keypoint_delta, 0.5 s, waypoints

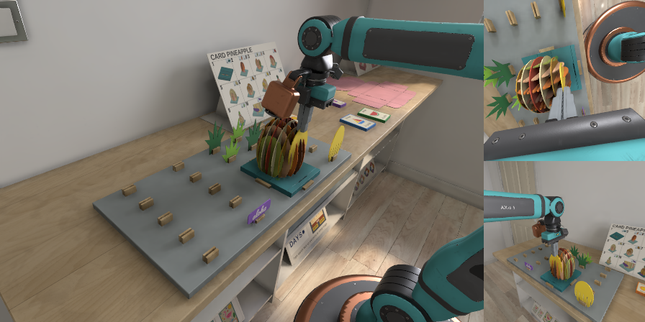R 180 333 711, -2 100 2, 75 3 -66, 1. Camera 520, 3 53 84, 100 -6 0

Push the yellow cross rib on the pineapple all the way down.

R500498500495499505506499496
